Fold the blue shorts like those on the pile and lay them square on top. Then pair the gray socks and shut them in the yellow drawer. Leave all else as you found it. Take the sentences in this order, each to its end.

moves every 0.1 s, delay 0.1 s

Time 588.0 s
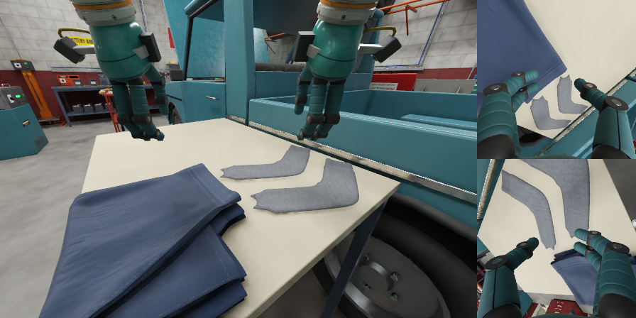C526 R526520331500591542500542409055t500463645i512536647m488536647e594479279 L457519331501591542500458591056t500537645i512464646m488464647e392450274 E500526

B502497503
B501498502
hold
B500499501
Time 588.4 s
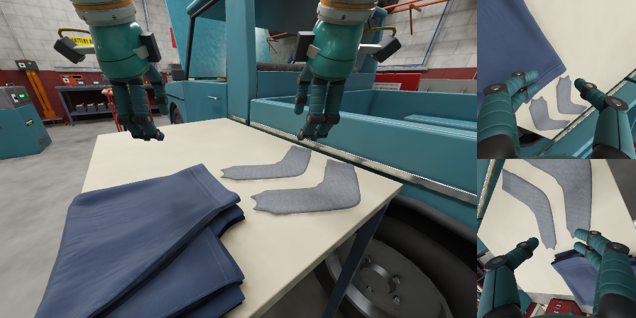C526 R526520331500591542500542409055t500463645i512536647m488536647e594479279 L457519331501591542500458591056t500537645i512464646m488464647e392450274 E500526

hold
hold
hold
hold
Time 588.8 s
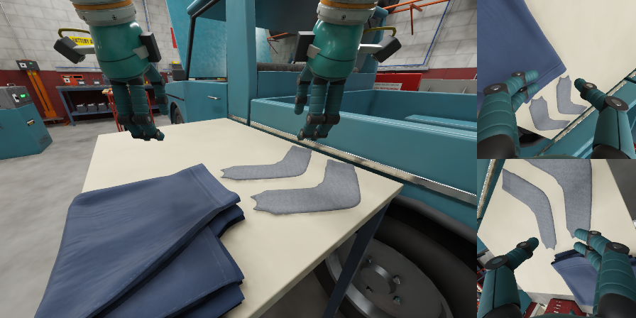C526 R526520331500591542500542409055t500463645i512536647m488536647e594479279 L457519331501591542500458591056t500537645i512464646m488464647e392450274 E500526

hold
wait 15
B500498502
B499493506
B499487510
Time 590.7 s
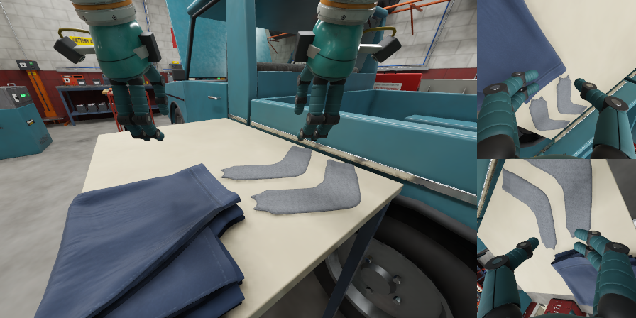C526 R526520331501591542500542409055t500463645i512536647m488536647e594479279 L457519331501591542500458591056t500537645i512464646m488464647e392450274 E500526

B498482514
B498477517
B497473520
B497470523
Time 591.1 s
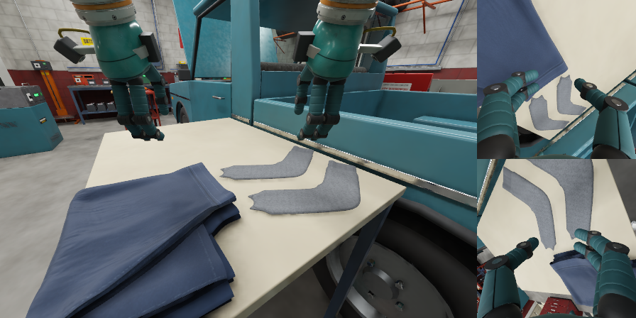C526 R526520331501591542500542409055t500463645i512536647m488536647e595479280 L457519331501591542500458591056t500537645i512464646m488464647e393450273 E500526

B497467526
B497465527
B497464528
B497464528
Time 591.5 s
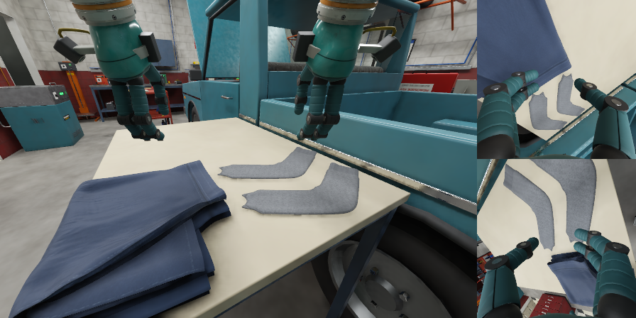C526 R526520331500591542500542409055t500463645i512536647m488536647e595479280 L457519331501591542500458591056t500537645i512464646m488464647e393450273 E500526

B497465528
B497467526
B497469524
B498472522
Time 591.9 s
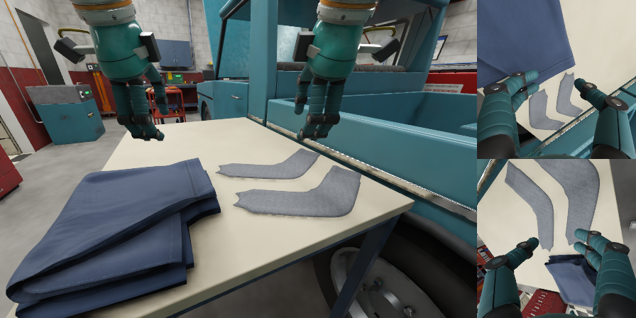C526 R526520331500591542500542409055t500463645i512536647m488536647e595479280 L457519331501591542500458591056t500537645i512464646m488464647e393450273 E500526

B498476519
B498480515
B499485511
B499491507
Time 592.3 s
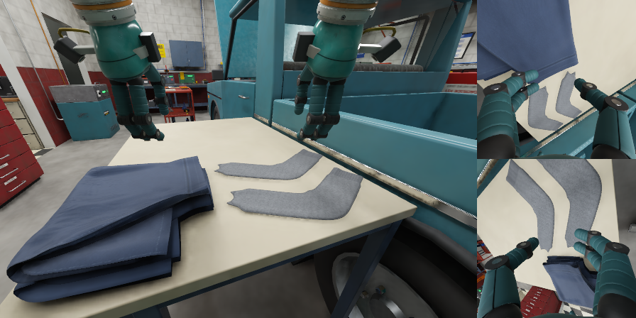C526 R526520331500591542500542409055t500463645i512536647m488536647e594479279 L457519331501591542500458591056t500537645i512464646m488464647e392450274 E500526

B500496503
B502497502
B505494505
B509488510
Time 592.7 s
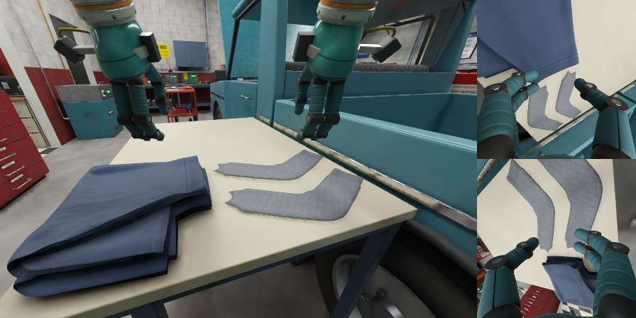C526 R526520331501591542500542409055t500463645i512536647m488536647e594479280 L457519331501591542500458591056t500537645i512464646m488464647e392450274 E500526

B514482514
B518477517
B520473520
B523469523
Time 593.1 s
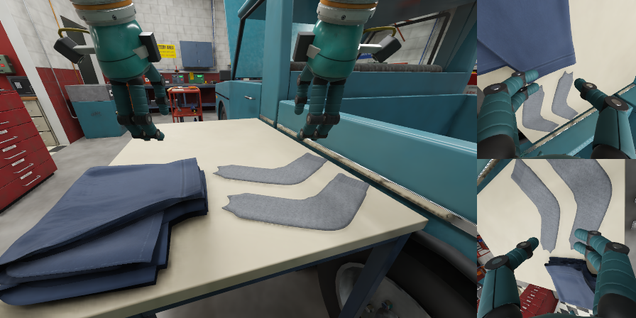C526 R526520331501591542500542409055t500463645i512536647m488536647e594479279 L457519331501590543500457591056t500537645i512464646m488464647e392450274 E500526

B525467525
B527466526
B527465527
B527465527
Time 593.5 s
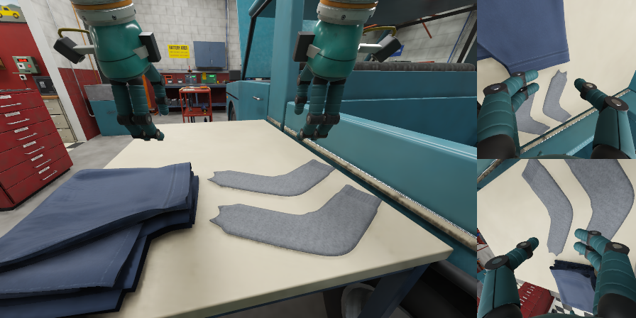C526 R526520331500591542500542409055t500463645i512536647m488536647e594479279 L457519331501591543500457591056t500537645i512464646m488464647e392450274 E500526

B527466526
B525468525
B523470523
B521473520
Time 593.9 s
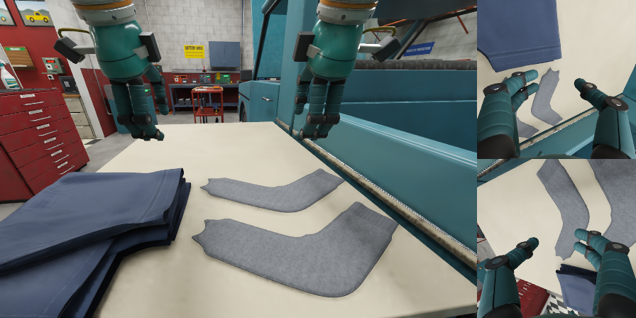C526 R526520331500591542500542409055t500463645i512536647m488536647e594479281 L457519331501591542500458591056t500537645i512464646m488464647e392450274 E500526

B518477517
B514482514
B510487511
B506492506
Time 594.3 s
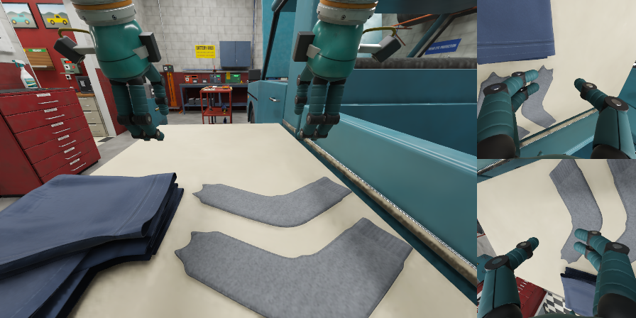C526 R526520331500591542500542409055t500463645i512536647m488536647e594479279 L457519331500591542500458591056t500537645i512464646m488464647e392450274 E500526

hold
hold
hold
hold
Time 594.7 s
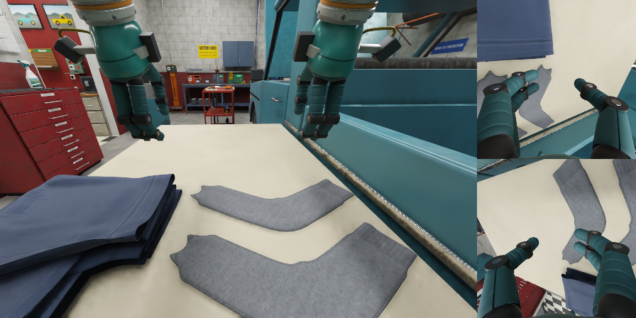C526 R526520331500591542500542409055t500463645i512536647m488536647e594479279 L457519331501591542500458591056t500537645i512464646m488464647e392450274 E500526

hold
R501501500500501500500i500499500m500499500 L501500500m500501500
R502501497499507502500t500505500i500495500m500495500 L504502496499501500500t500495500i500505500m500505500
R502503494497513504500 L508504491497502501500
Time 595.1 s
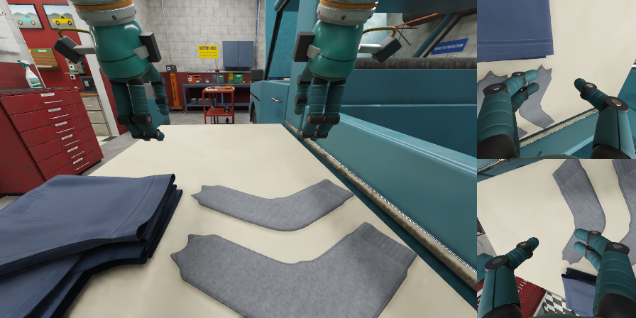C526 R526520331501591542498542409055t500463645i512535647m488535647e594479279 L457519331501591542500458591056t500537645i512464646m488465647e392450274 E500526

R503504492497515505500t500505500i500495500m500495500 L510505490496503501500t500495500i500505500m500505500
R504504493497516505500t500505500i500495500m500495500 L510505490497503501500t500495500i500505500m500505500
R505504493497516505500t500503500i500498500m500498500 L509505490497503501500t500499500i500501500m500501500
R504505493497516505500t500513497i500490498m500490498 L509505490496503501500t500492498i500506499m500507499
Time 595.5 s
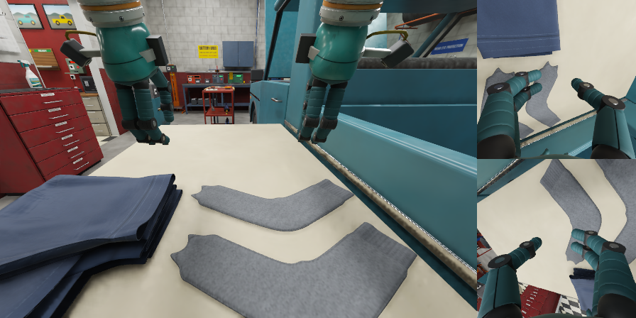C526 R527522328503592538477538410044t500469645i512530647m488530647e594481279 L461521327501592538504462592045t500531645i512469647m488470647e394450276 E500526

R504505493497516505500t500504499i500497499m500497499 L509505491496503501500t500498500i500503500m500502500
R504505493497516505500t500512497i500490498m500490498 L509506491496503501500t500492499i500507499m500507499
R505505493497516505500t500495502i500503501m500503501 L509506491497503501500t500501501i500500501m500499500
R505505493497516505500i500503501 L508505491497503501500
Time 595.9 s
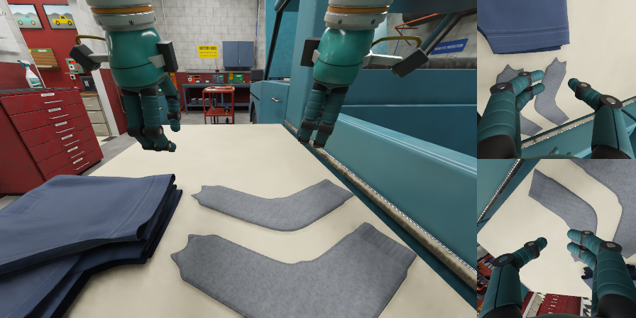C526 R529524324504594533453531417029t500477644i512524645m488524645e594484278 L465523322501594533509467594036t500526645i512474646m488474646e397451278 E500526

R504504493497516506500 L508506490496503501500
R504505493497515505500 L509506491496502501500i500499500
R505506493497515505500t500499500 L508506492497502501500
R505505493497516505500 L508506492497503501500
